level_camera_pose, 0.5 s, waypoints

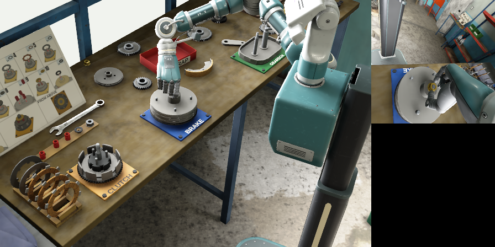R -5 1091 1369, 1 100 1, 14 0 -99, 14, tips 18 27 107, 17 67 108, 6 44 74, -10 40 66, -21 39 59. Base. Camera 2044, 2 67 74, 100 -3 0
R499773592501600501514500401014t500500500i500500500m500500500r500500500l500500500 B500500500

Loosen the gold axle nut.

R499773592500600501468501405009t500501499i501492500
